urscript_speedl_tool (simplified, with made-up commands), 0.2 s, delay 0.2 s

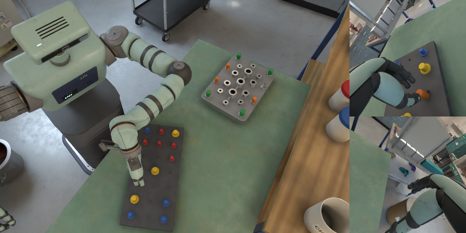R -376 573 113, 0 100 0, 51 0 -86, 81, tips 13 -10 103, 18 89 104, 3 90 105. L -121 833 249, 0 100 1, -41 -1 91, 19, tips 13 -23 104, 20 -55 105, 6 -55 106. Base. Camera 908, 1 86 51, 100 -1 0

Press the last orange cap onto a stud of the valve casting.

right: speedl(in_tool([0.000, 0.000, 0.000, 0.00, 0.00, 0.00]), a=5)
right: rq_move(0)
right: set_thumb([0.000, 0.000, 0.000])
right: set_index([0.000, 0.000, 0.000])
right: set_middle([0.000, 0.000, 0.000])
left: speedl(in_tool([0.000, 0.000, 0.000, 0.00, 0.00, 0.00]), a=5)
left: rq_move(195)
left: set_thumb([0.000, 0.000, 0.000])
left: set_index([0.000, 0.000, 0.000])
left: set_middle([0.000, 0.000, 0.000])
set_base([0.000, 0.000, 0.00])
